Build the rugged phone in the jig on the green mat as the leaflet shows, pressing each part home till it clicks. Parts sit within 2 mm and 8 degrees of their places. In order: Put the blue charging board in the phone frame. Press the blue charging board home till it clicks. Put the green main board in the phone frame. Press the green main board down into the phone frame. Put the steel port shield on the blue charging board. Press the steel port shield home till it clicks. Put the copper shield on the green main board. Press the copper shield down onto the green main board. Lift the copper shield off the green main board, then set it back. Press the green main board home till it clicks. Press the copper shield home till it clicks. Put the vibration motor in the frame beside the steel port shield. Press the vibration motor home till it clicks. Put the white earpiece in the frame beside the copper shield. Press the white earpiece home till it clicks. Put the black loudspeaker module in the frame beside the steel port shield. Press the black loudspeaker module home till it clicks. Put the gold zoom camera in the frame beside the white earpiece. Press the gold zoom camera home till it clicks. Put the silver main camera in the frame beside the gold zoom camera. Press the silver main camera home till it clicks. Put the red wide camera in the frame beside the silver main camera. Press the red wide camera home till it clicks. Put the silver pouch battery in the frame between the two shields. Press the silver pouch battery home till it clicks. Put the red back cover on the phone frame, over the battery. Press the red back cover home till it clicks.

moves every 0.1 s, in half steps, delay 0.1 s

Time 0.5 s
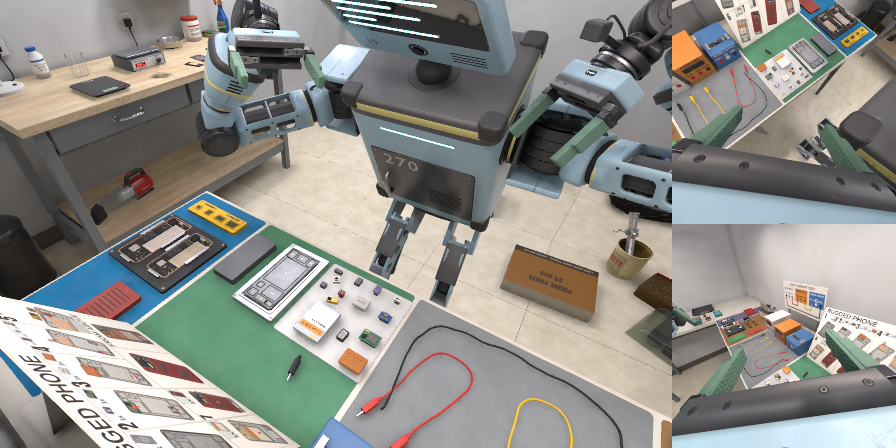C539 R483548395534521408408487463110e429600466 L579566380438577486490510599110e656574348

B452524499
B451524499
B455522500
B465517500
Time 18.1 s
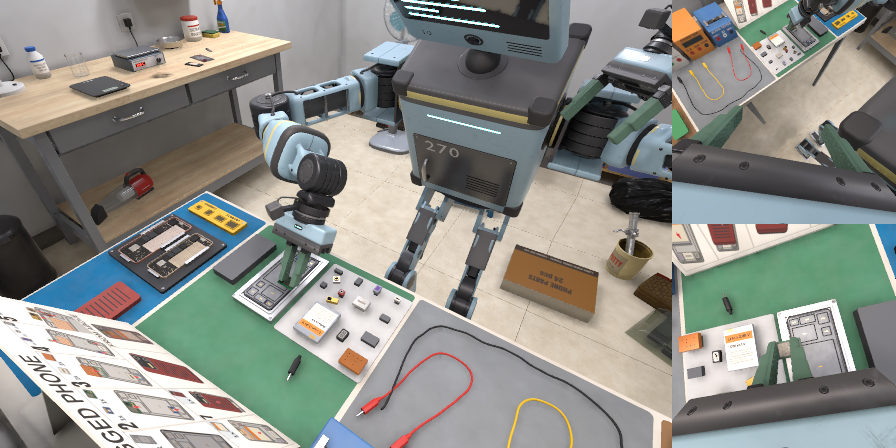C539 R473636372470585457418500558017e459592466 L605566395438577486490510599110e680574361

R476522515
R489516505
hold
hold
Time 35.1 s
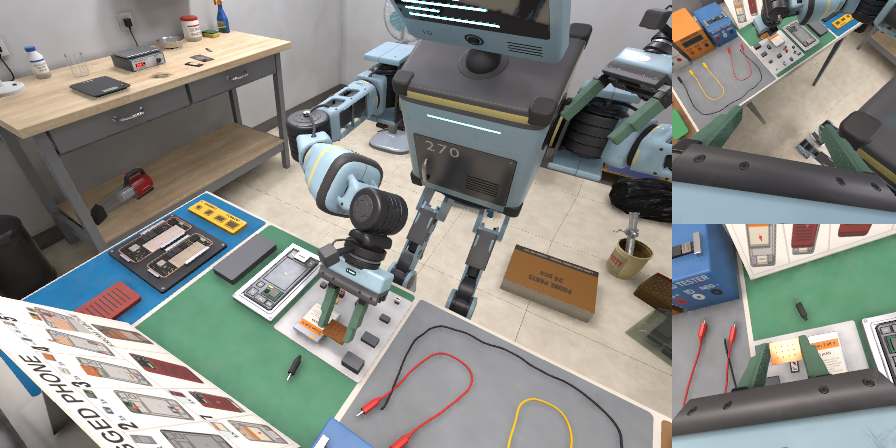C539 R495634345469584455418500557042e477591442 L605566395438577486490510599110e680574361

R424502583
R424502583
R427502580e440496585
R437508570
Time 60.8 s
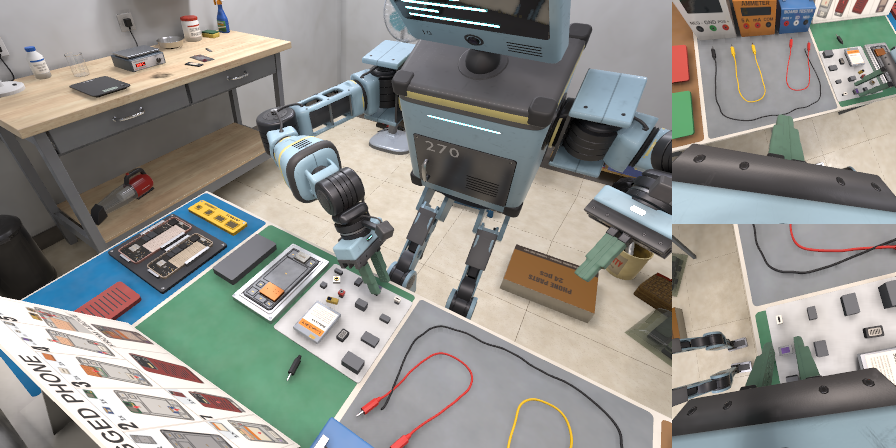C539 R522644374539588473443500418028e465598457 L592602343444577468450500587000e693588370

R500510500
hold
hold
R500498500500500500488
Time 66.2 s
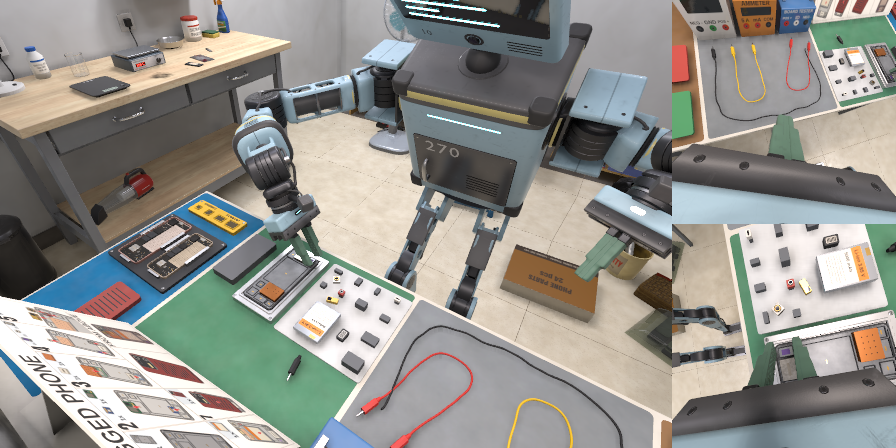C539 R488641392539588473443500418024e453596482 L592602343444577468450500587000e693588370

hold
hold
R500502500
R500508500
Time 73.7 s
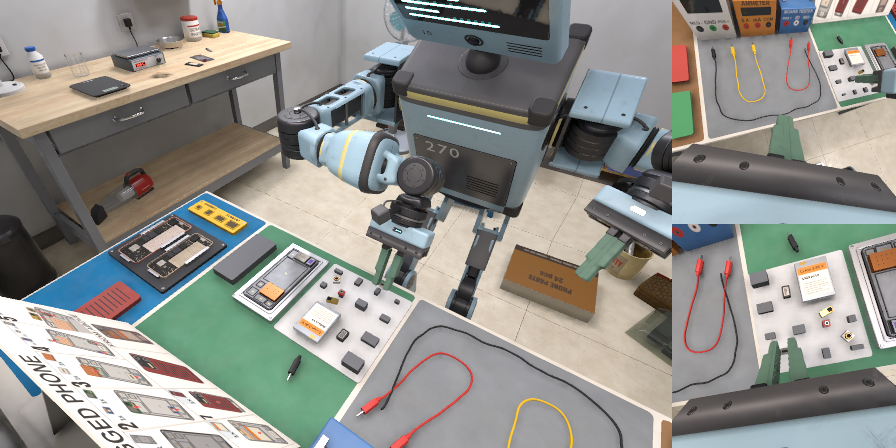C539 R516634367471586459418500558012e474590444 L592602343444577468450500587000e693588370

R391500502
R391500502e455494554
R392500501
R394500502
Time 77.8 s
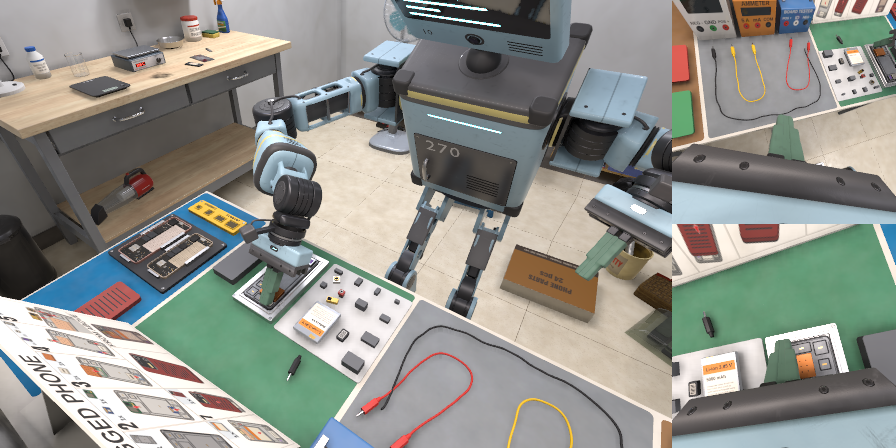C539 R465643363470585457418500558000e461594462 L592602344444576468450500587000e693588370

hold
R498524501
R498512501
R498492501
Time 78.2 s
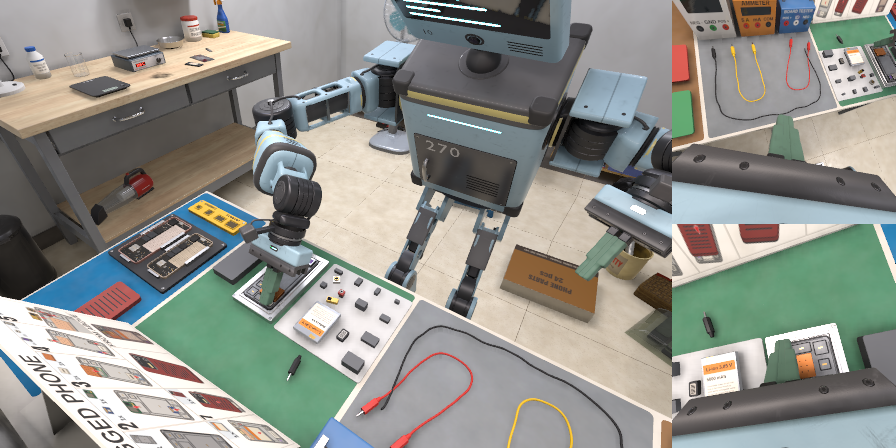C539 R465643363470585457418500557000e461594461 L592602343444577468450500587000e693588370

R502472499
R513456493
R528460487500502500500
R553478477
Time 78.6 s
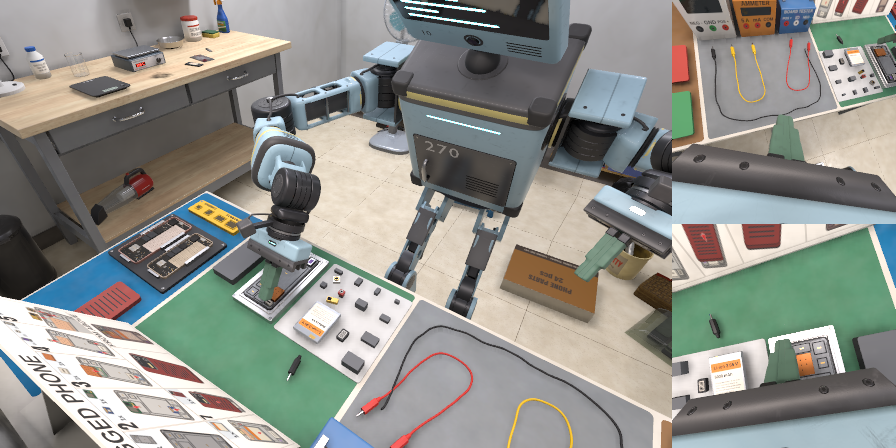C539 R467637363471586458418500558000e462591459 L592602343444577468450500587000e693588370

R573494468502502499524
R585500461502504499500
R589498459
R590500460500504500500
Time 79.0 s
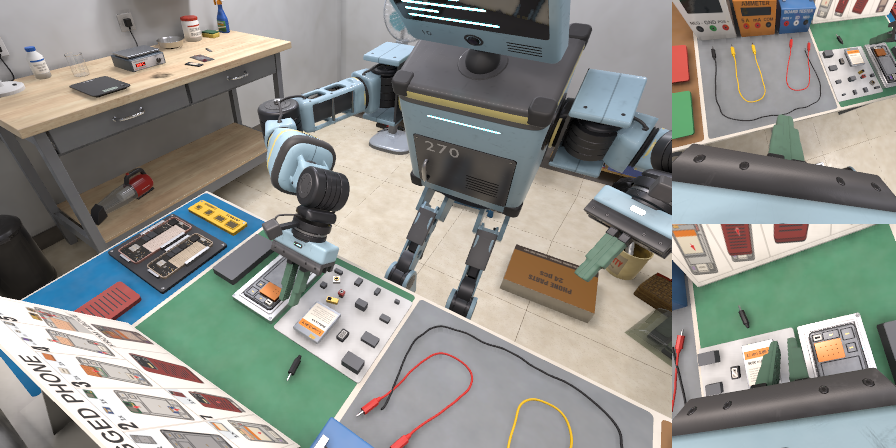C539 R482635356470586459420500560024e471590448 L592602343444577468450500587000e693588370

R582504463e552492448
R567516470e546500457
R548526478
R531532488
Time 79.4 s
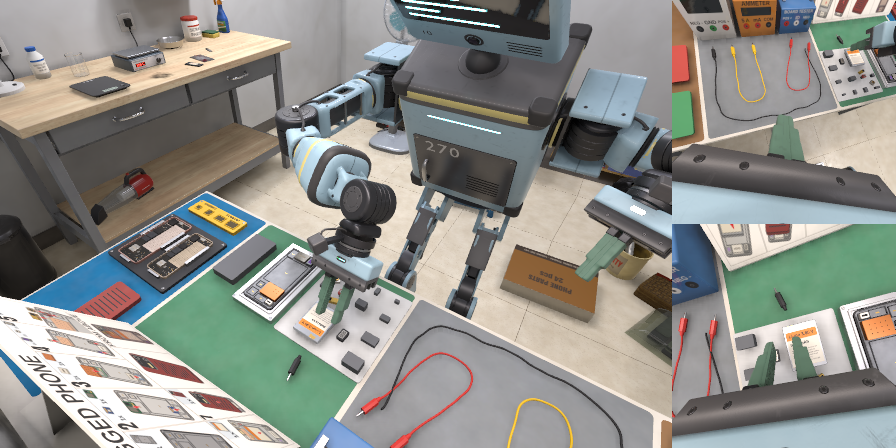C539 R498637349469586460421500561024e480591439 L592602343444577468450500587000e693588370

R517526493500500500500
hold
R502504499
hold
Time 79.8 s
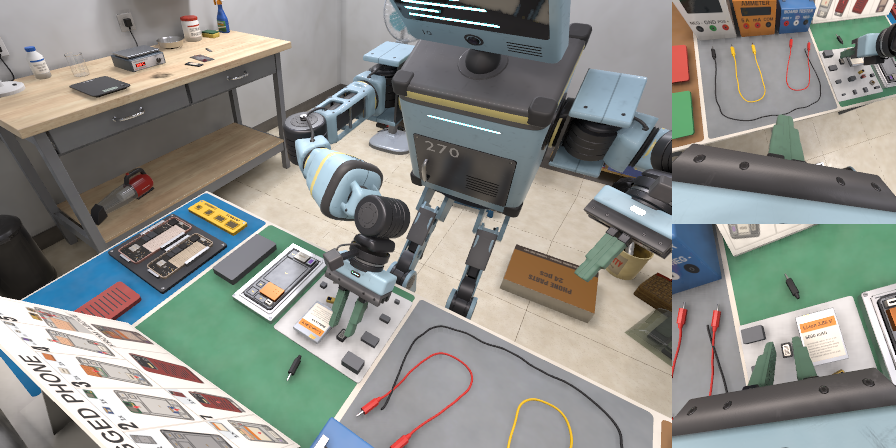C539 R502641347469587460421500561024e482593437 L592602343444577468450500587000e693588370

hold
R500508500
R500514500
R500518500
R500516500
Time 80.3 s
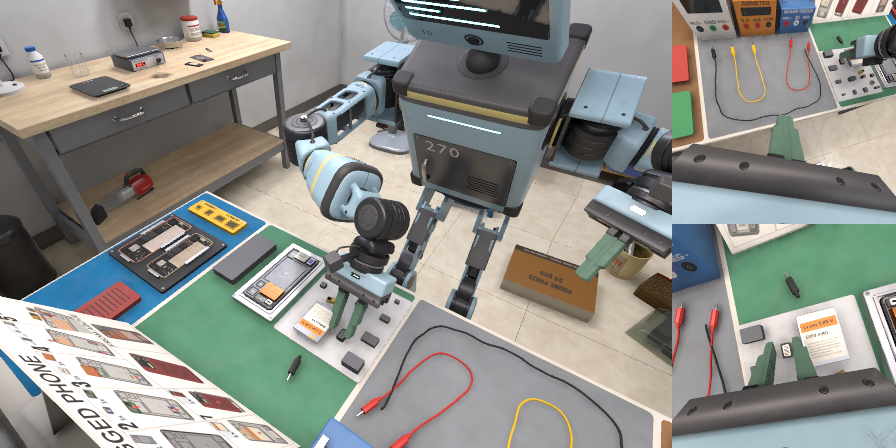C539 R502643347470587460421500561024e482594437 L592602343444577468450500587000e693588370

R498516501
R498514501
hold
R500502500
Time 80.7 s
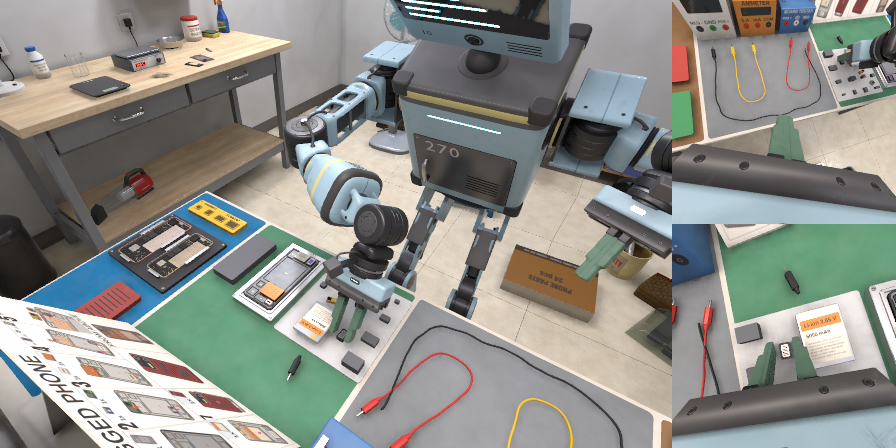C539 R502646347470587460421500561024e482595438 L592602343444577468450500587000e693588370

R500500500500500500489
hold
hold
R500500500500500500496
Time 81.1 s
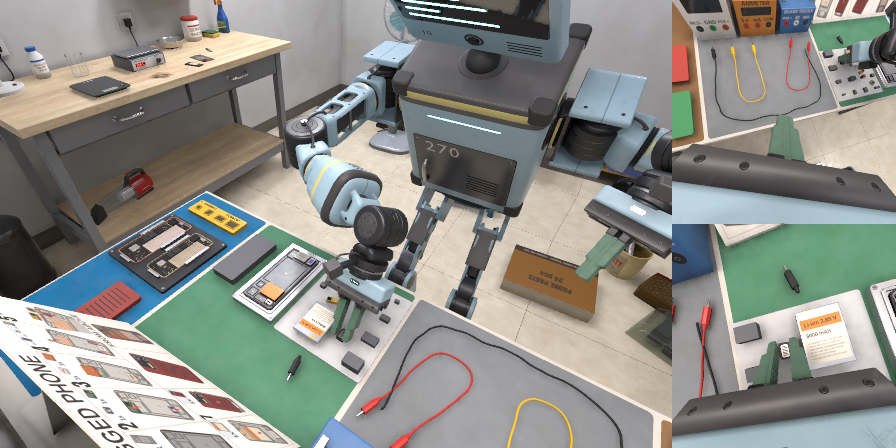C539 R502647347470587460421500561015e482595438 L592602343444577468450500587000e693588370

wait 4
R500488500
R500472500
R500456500
R501452504
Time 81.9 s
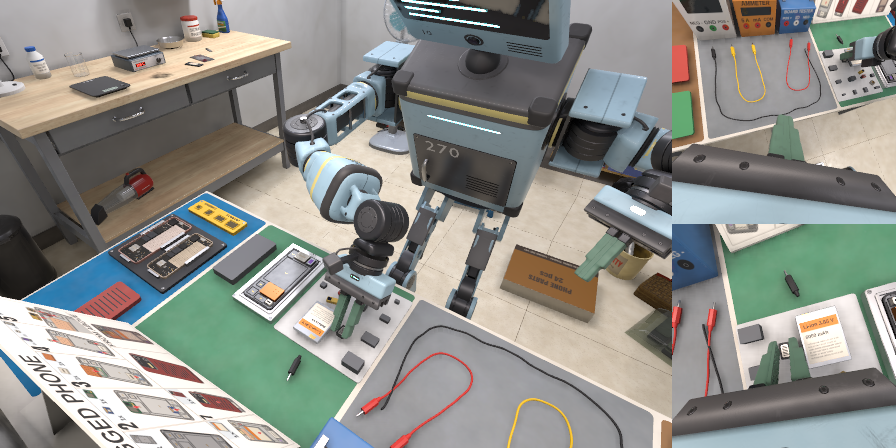C539 R502641347469586460421500561015e482593437 L592602343444577468450500587000e693588370

R494458519
R482468537
R470484561
R462494584502498499500
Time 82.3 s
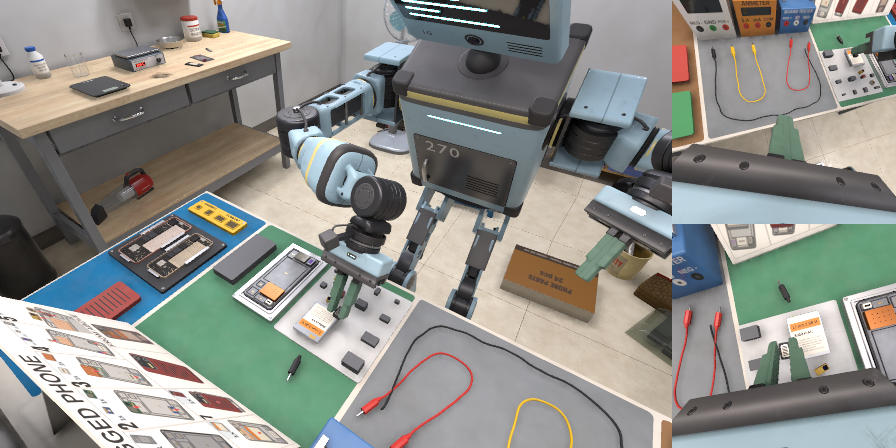C539 R498634355469586460421500561015e475589443 L592602343444577468450500587000e693588370

R457502597
R455502599502498499500e432496588
R455502599502498499500
R456500600502498499500
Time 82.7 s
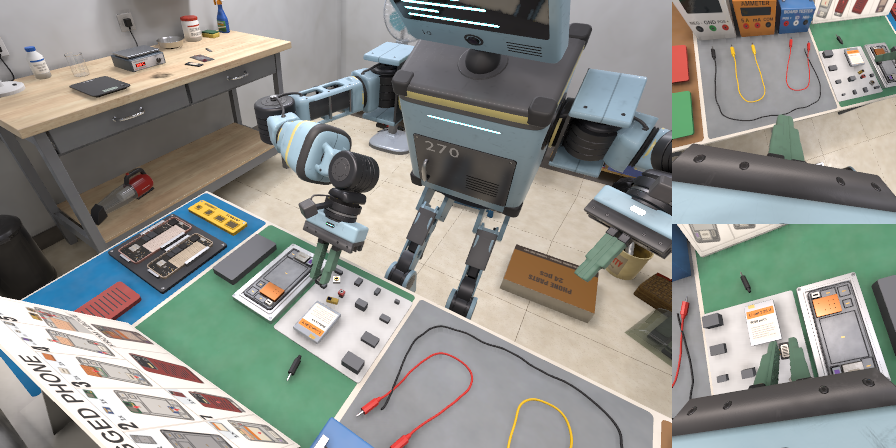C539 R489634376470586459419500559015e461589462 L592602343444577468450500587000e693588370

R456502600502498499500
R455504596
R462510581500498500500
R470518565
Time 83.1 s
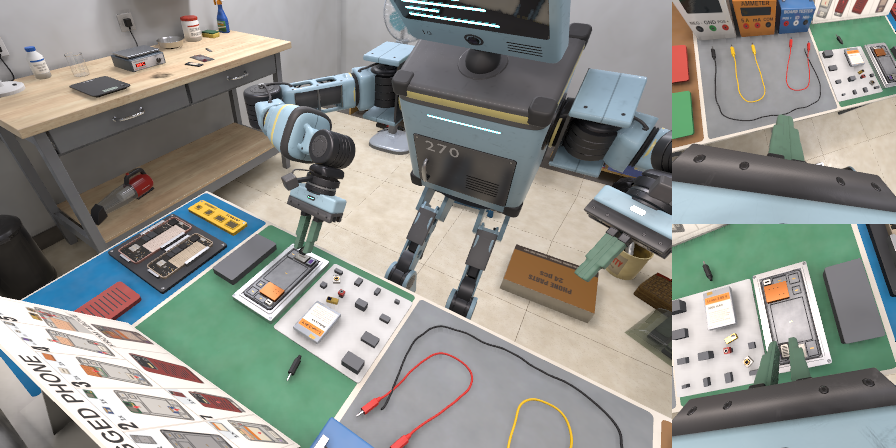C539 R480635396471586459419500558015e452590482 L592602343444577468450500587000e693588370

R481522543
R487524524
R494516509
hold
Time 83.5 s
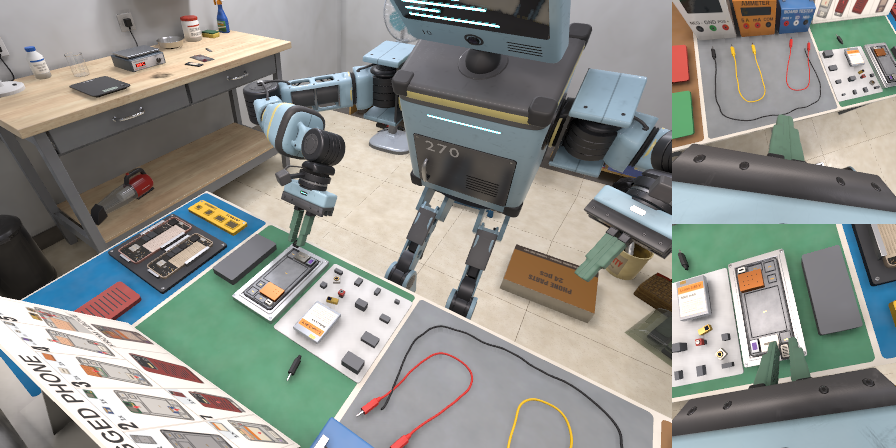C539 R477639402471587459418500558015e451592490 L592602343444577468450500587000e693588370

R500500500
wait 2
R495502493e499490498
R490504485e501494492
R487506482
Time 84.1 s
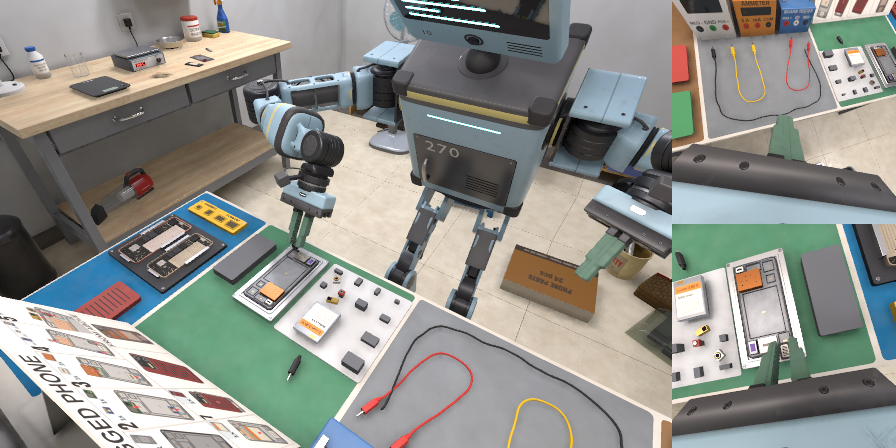C539 R476639401471587459419500558015e451591489 L592602343444577468450500587000e693588370

R490510485500498500500
R494512492
R498512497
R500508500
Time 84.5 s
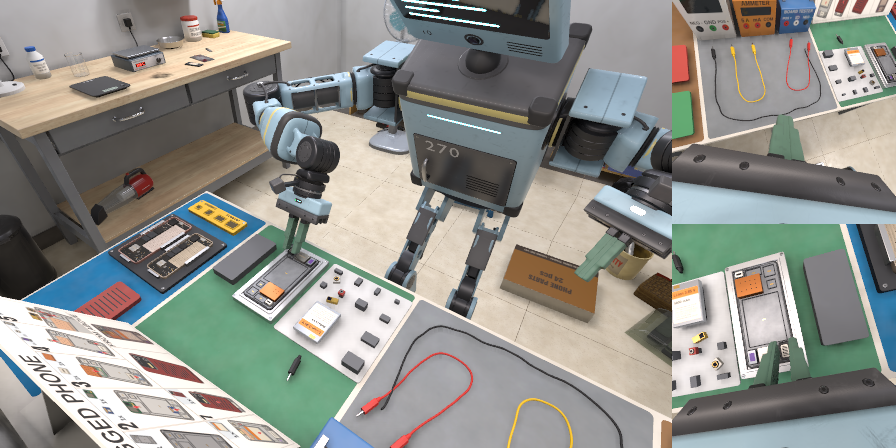C539 R474642399471587459418500557015e451593488 L592602343444577468450500587000e693588370

R500504500500500500510
R500502500500500500505
R500500500
hold
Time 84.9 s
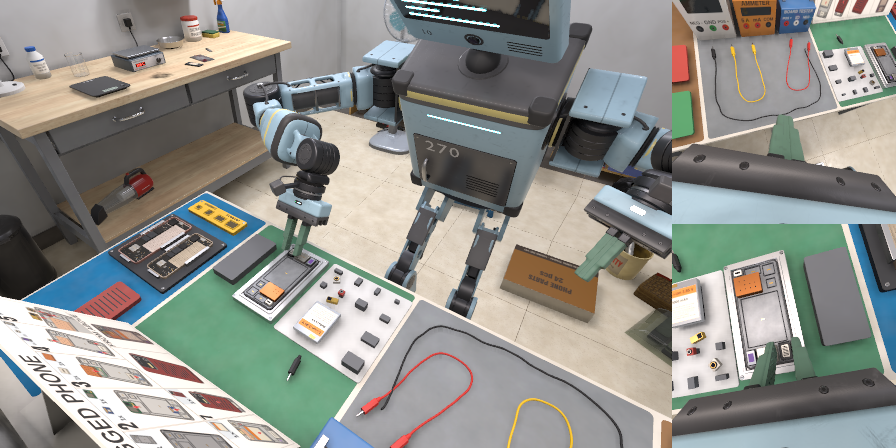C539 R474642399471587459418500557020e451593488 L592602343444577468450500587000e693588370

hold
R500496500
R500492500
R499492498
hold
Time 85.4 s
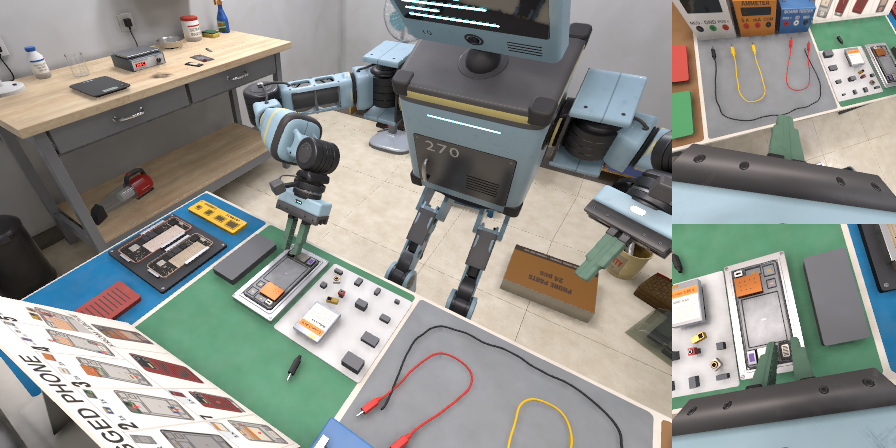C539 R474641399471587459418500557020e451593488 L592602343444577468450500587000e693588370

R499498498
R499500498500500500480
hold
hold
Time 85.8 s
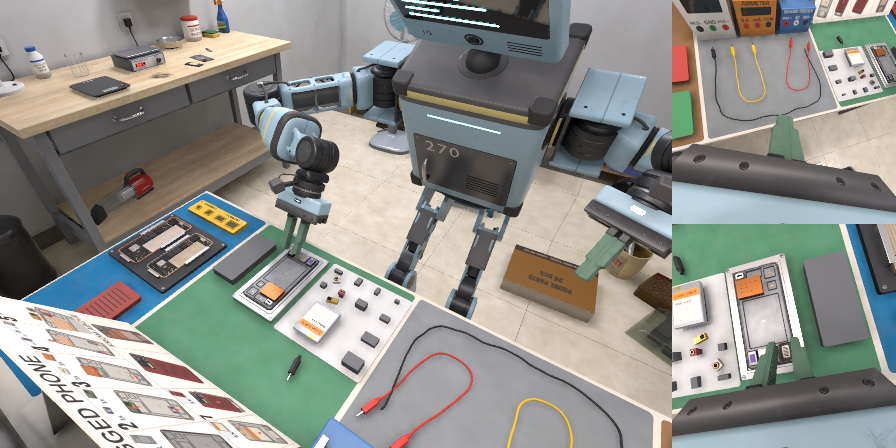C539 R474641398471587459418500557009e451593488 L592602343444577468450500587000e693588370

hold
hold
R500506500
R500514500
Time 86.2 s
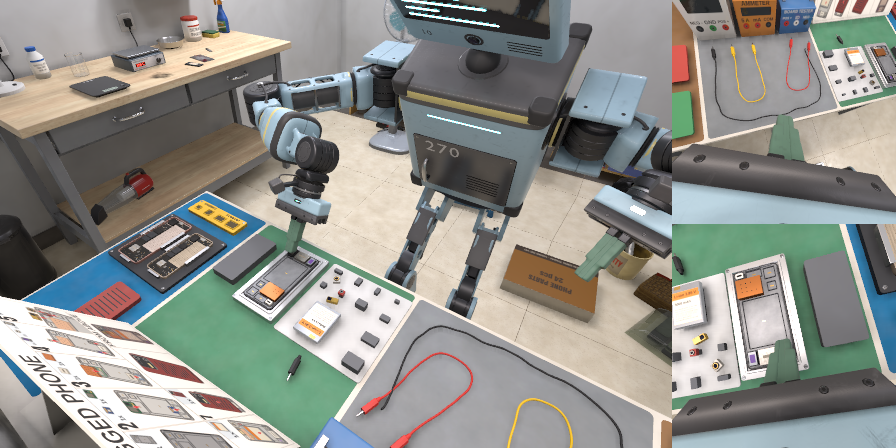C539 R474641398471587459418500557000e451593488 L592602343444577468450500587000e693588370

R498520501
R500522503
R500530503
R500534503
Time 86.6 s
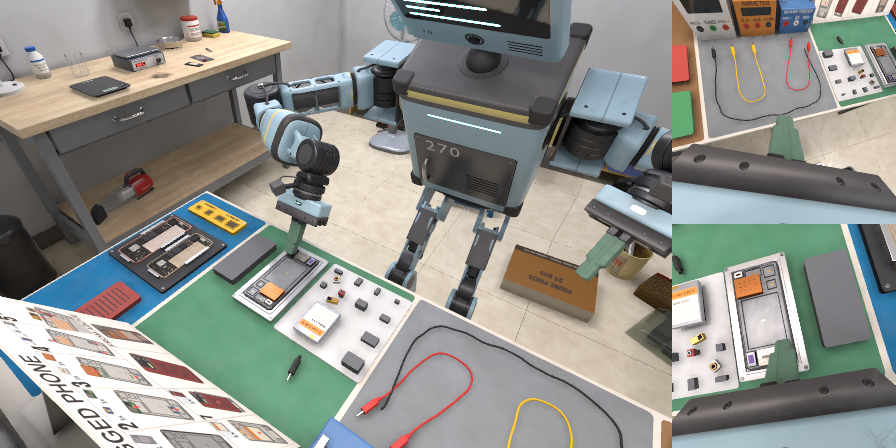C539 R474642398471585457418500557000e451594488 L592602343444576468450500587000e693588370

R500536503
hold
hold
R498522501
R498506501
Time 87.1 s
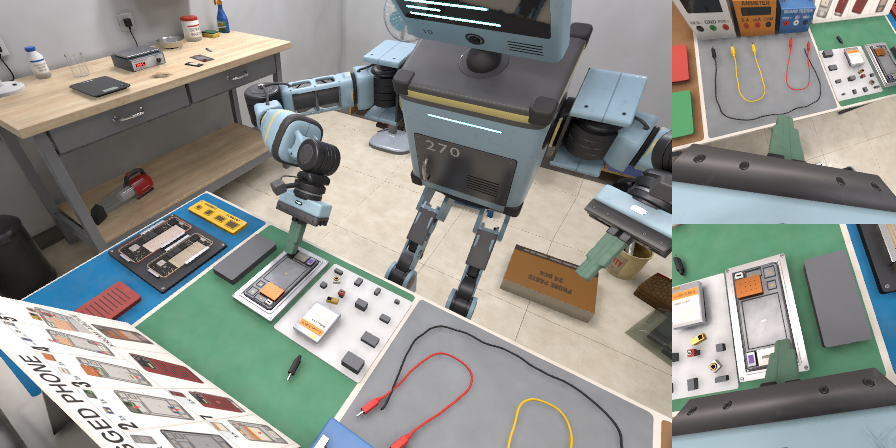C539 R474642398470585457418500557000e451594489 L592602344444576468450500587000e693588370

R500484500
R504464495e500476490
R520458476500494500500
R535470456500486500500
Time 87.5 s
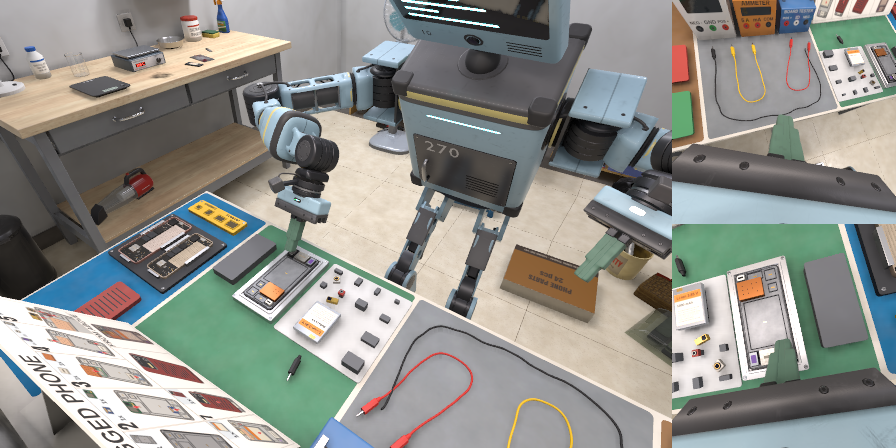C539 R474637397471586458418500557000e451590486 L592602343444577468450500587000e693588370

R550488432500480500500
R561496417498474501532
R568500412498472501500e531498419
R564500417498474501500
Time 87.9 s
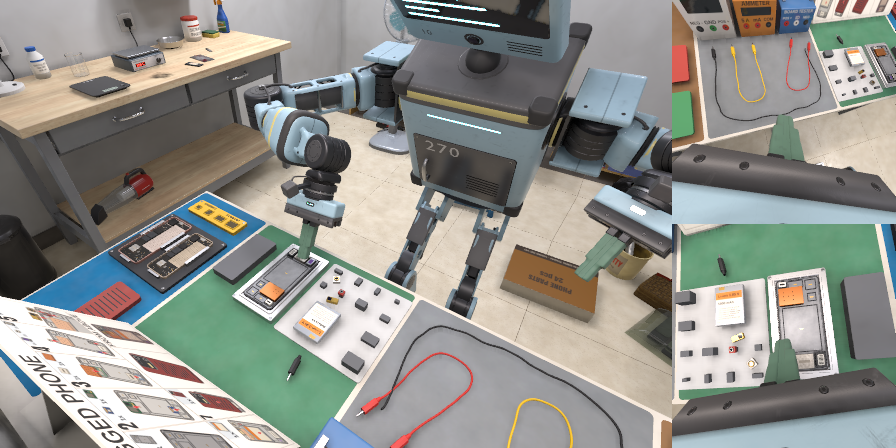C539 R486635382478586454410500543008e456590470 L592602343444577468450500586000e693588370

R553510433498482501500
R538524450498488501500
R524530468
R513528481
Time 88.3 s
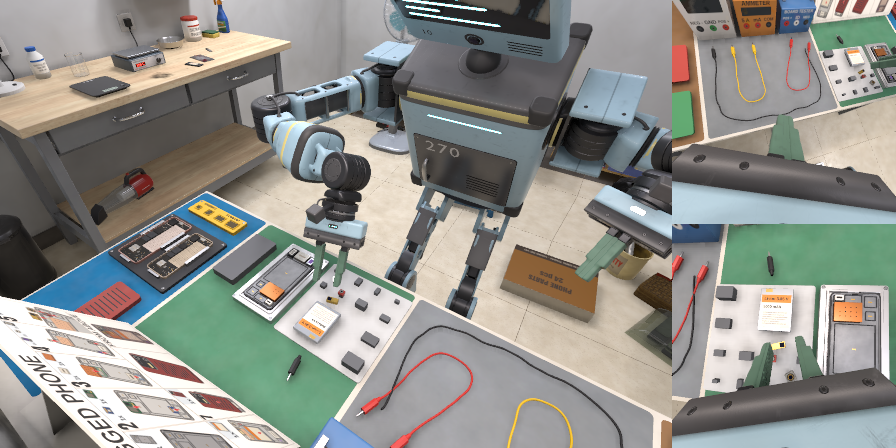C539 R496638369484586451405500531032e462593459 L592602343444577468450500587000e693588370

R506518491
hold
hold
hold
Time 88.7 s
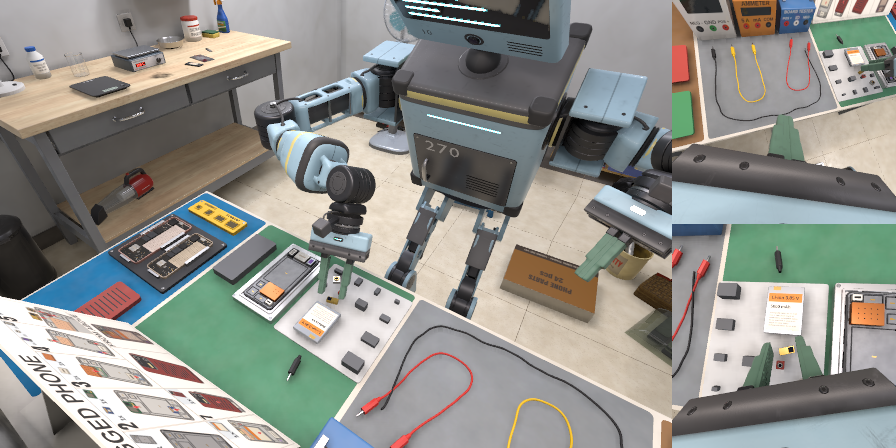C539 R497641367484586451405500531032e463594458 L592602343444577468450500587000e693588370

hold
R500508500
R500514500
R500518500500498500500
R500516500
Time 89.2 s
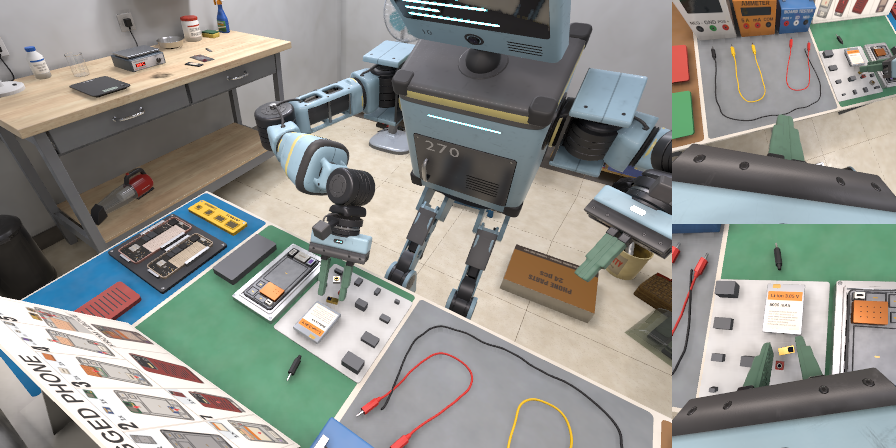C539 R497644367484586451405500531032e463595459 L592602343444577468450500587000e693588370

R498516501
R498514501
R500510500
hold
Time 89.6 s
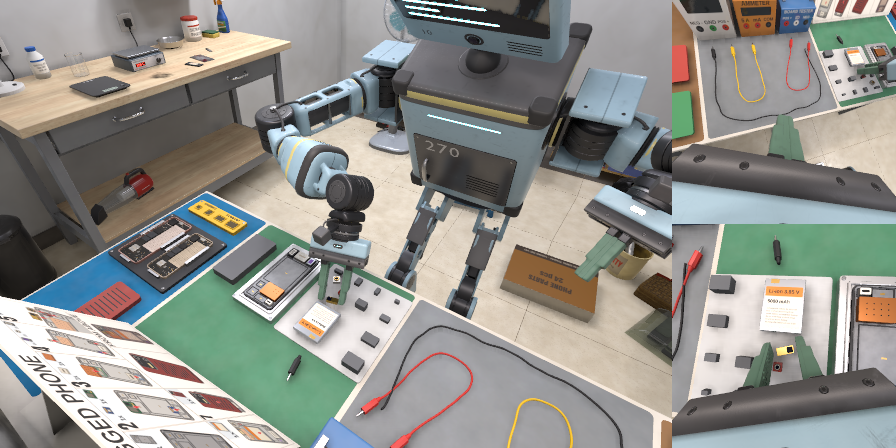C539 R497646367484586451405500531032e463597459 L592602343444577468450500587000e693588370

hold
R500498500500500500488
hold
hold
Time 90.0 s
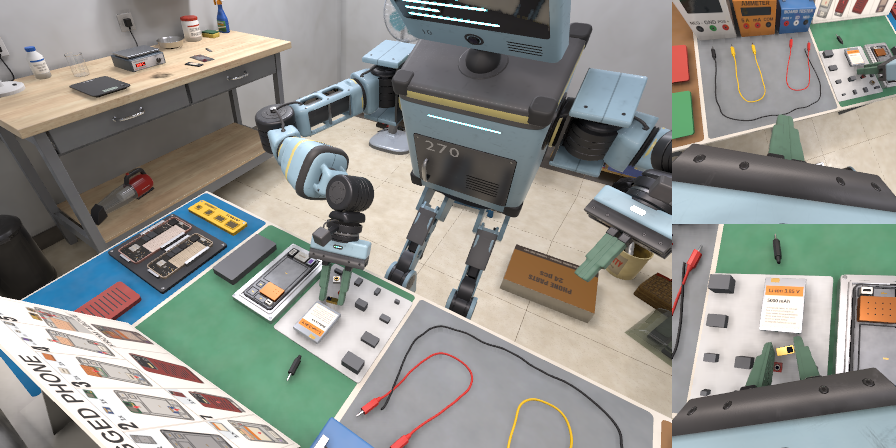C539 R497646367484586451405500531023e463597459 L592602343444577468450500587000e693588370

hold
hold
R500500500500500500496
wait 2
R500490500
R500476500
R498462501e496474501
R494456502500502500500
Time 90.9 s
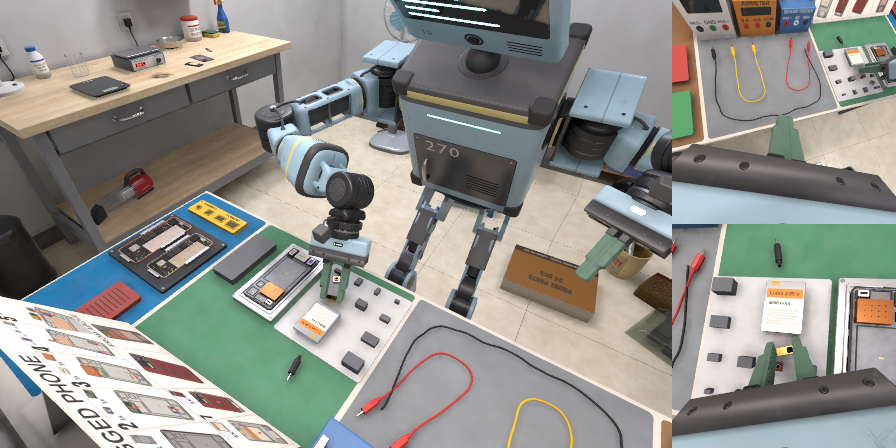C539 R497643367484586451405500531023e463594459 L592602343444577468450500587000e693588370

R477460502500506500500
R456470504500512500500
R430484506500520500500
R410496508500526500500
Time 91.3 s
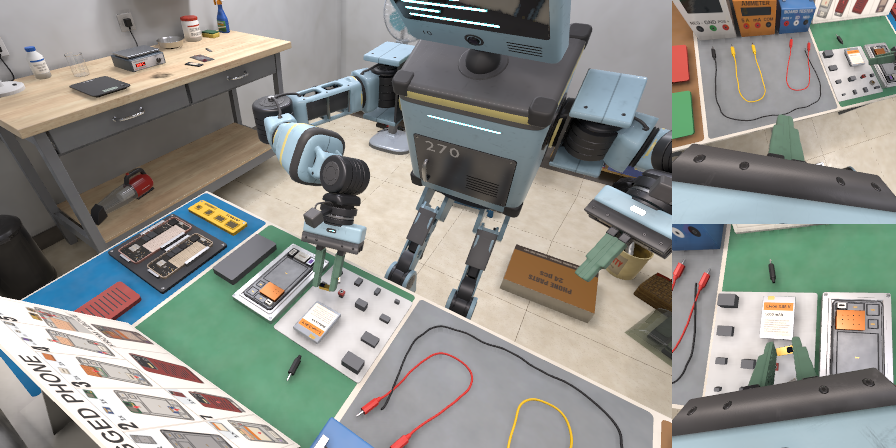C539 R491635368481586452407500537023e461590461 L592602343444577468450500587000e693588370

R404500510500528500500
R408502509500526500500
R424506507500520500500
R443514506500514500500e493500515
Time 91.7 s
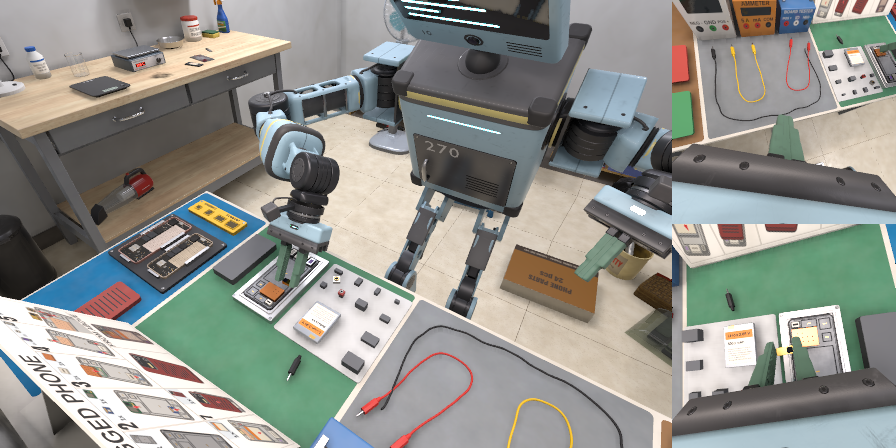C539 R471635370472586457416500554023e458591466 L592602343444577468450500587000e693588370

R463518504
R475518503
R488512501
hold
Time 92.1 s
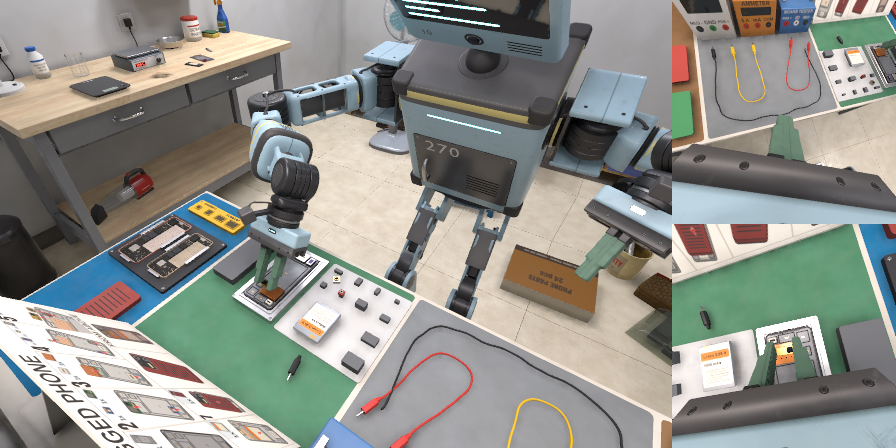C539 R463639371471586458418500557023e458592468 L592602343444577468450500587000e693588370

R500500500
hold
hold
hold
R494502492
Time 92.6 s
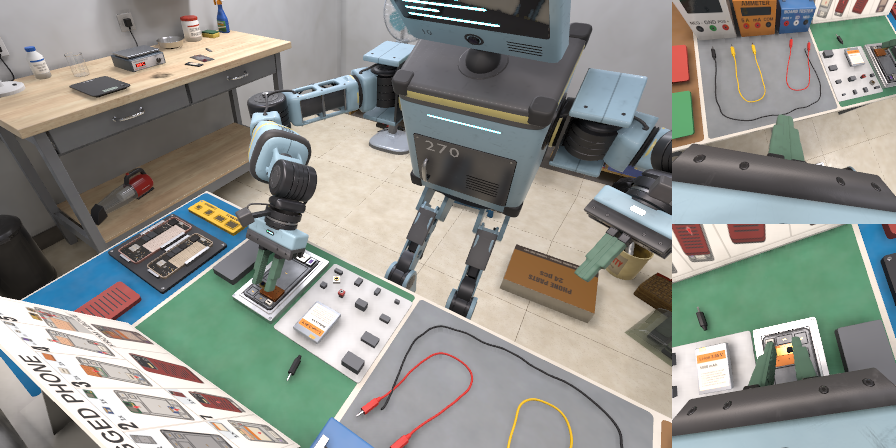C539 R463639371470586458418500557023e458592468 L592602343444577468450500587000e693588370

R488504484
R490508483
R492512486
R495514493498500501500
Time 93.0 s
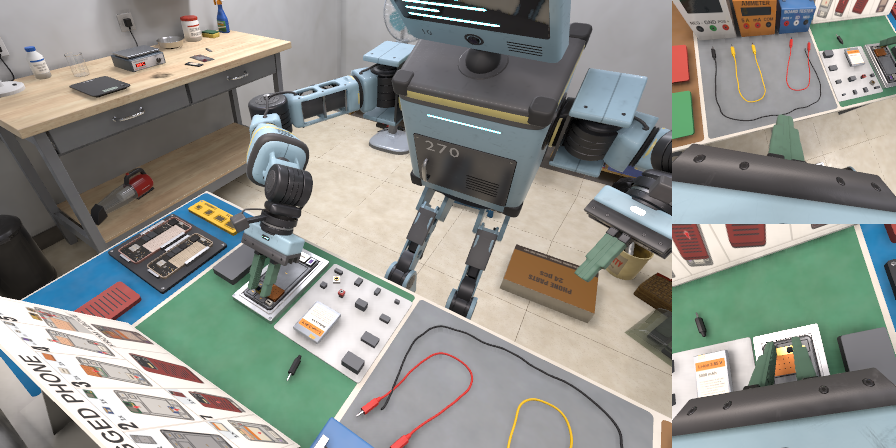C539 R461641367471586458418500557023e459593465 L592602343444577468450500587000e693588370

R499514498
hold
R500502500500500500510
R500500500502500499505
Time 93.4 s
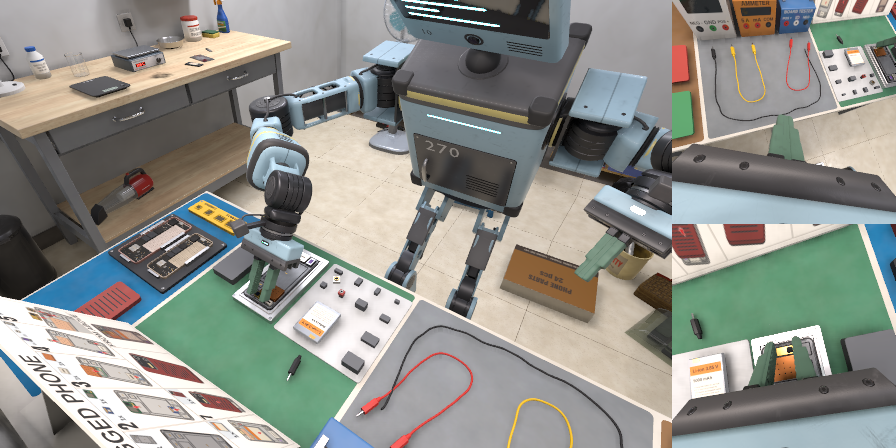C539 R461643367470585457418500557024e459594466 L592602343444577468450500587000e693588370

hold
R500500500500500500500
hold
R500494500
R500490500
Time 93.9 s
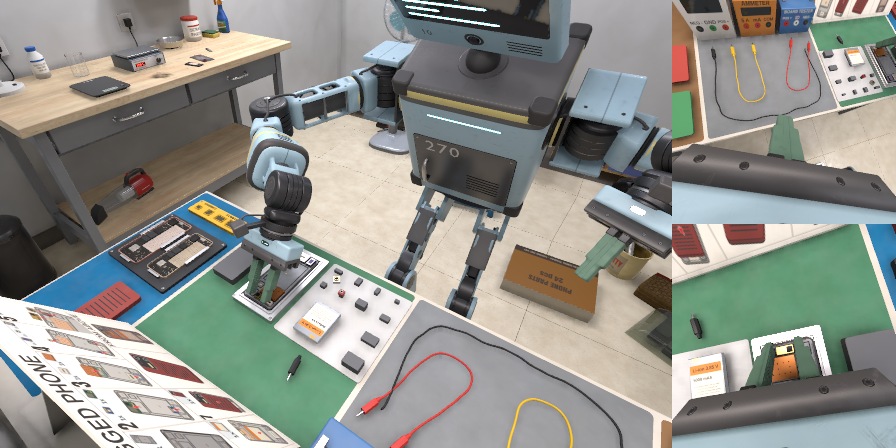C539 R461642367470586458418500557028e459594465 L592602343444577468450500587000e693588370

R499490498
R498496497
hold
hold
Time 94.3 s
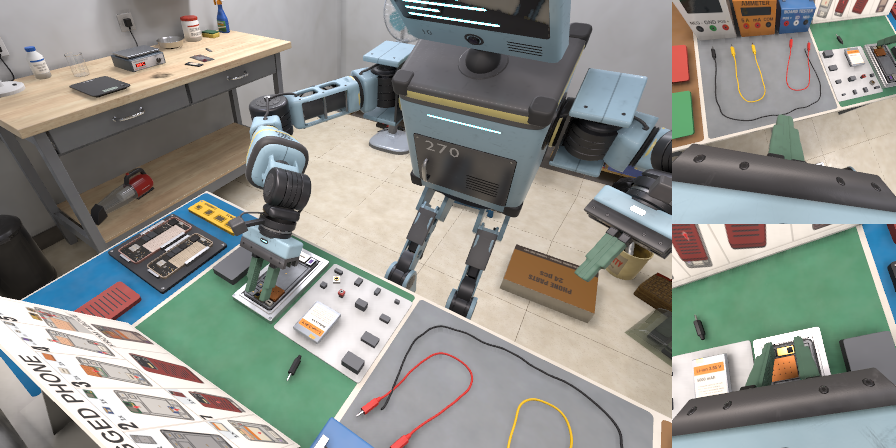C539 R461641367470586458418500557028e459593465 L592602343444577468450500587000e693588370

R500500500500500500472
hold
hold
hold
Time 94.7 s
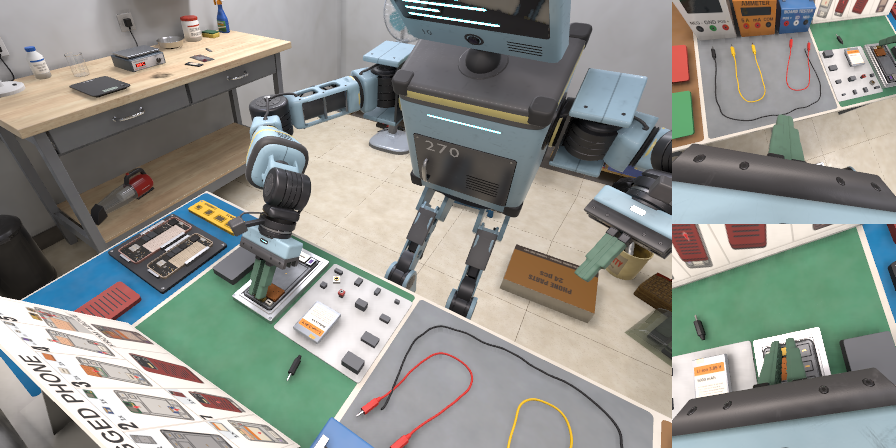C539 R461641367470586458418500557000e459593465 L592602343444577468450500587000e693588370

hold
R500508500
R498514501
R498520501
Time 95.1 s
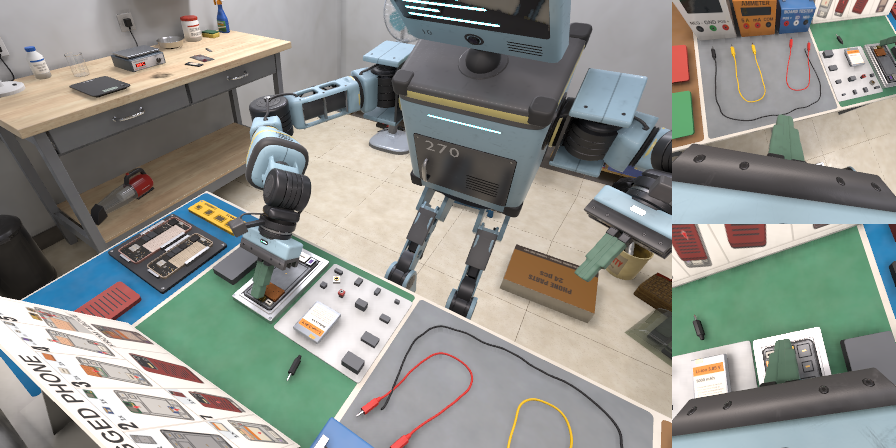C539 R461642367470586458418500557000e459594465 L592602343444577468450500587000e693588370

R498524501
R498530501
R496534501
R496536501
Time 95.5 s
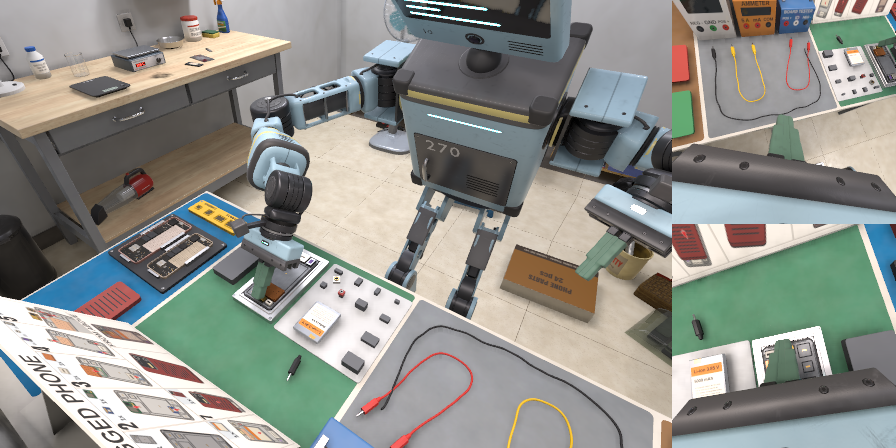C539 R461642367470585456418500557000e459594466 L592602344444576468450500587000e693588370

hold
hold
R496534501
R496522501
R498508501
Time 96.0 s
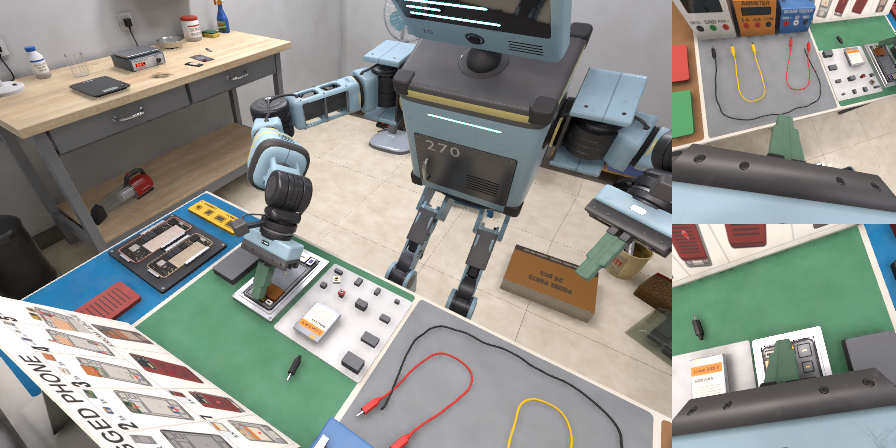C539 R461642367470585456418500557000e459594466 L592602343444576468450500587000e693588370

R498486501
R502466503
R516456506500492500500
R531468510500484500500e492478513
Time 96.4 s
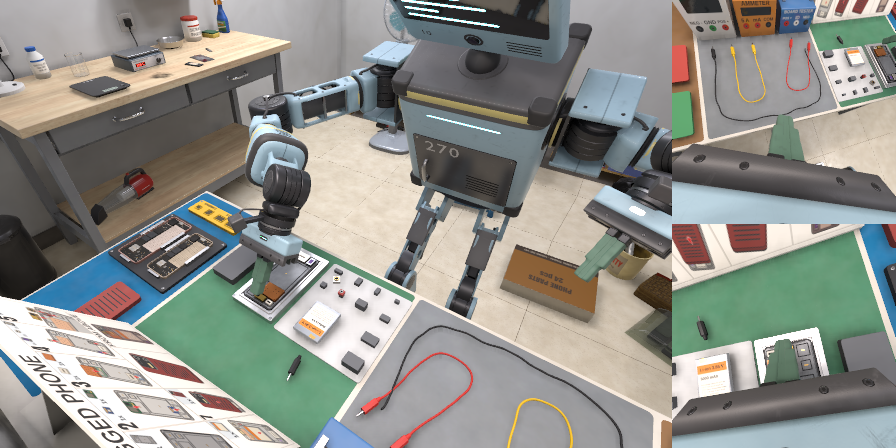C539 R462637367471586457417500556000e459592466 L592602343444577468450500587000e693588370

R549484517502476499500
R565494522502470499524
R572500525502466499500
R576502527502464499500
